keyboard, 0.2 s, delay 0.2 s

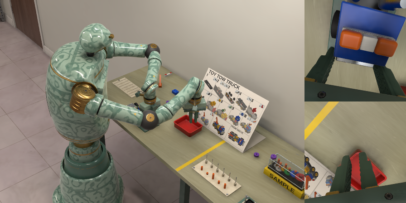R 206 1258 1585, 0 100 -1, -99 0 -16, 14. L -16 1351 1714, 1 100 0, 78 0 62, 62. Base. Camera 1410, 0 58 81, 100 0 0

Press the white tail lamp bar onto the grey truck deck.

L> d1 r34
